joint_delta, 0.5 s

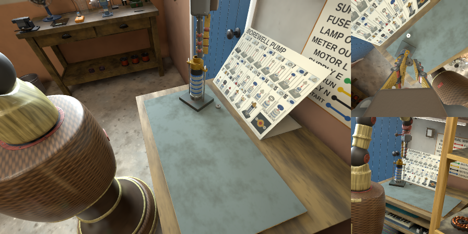R joints 12 15 23 85 0 56 42, 621 -123 280, 1 -1 -100, -81 -59 0, 22. Torso joints 299. Base. Camera 218 -561 555, 36 59 -72, 81 -58 -8

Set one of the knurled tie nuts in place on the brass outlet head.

R425500505504504493573495
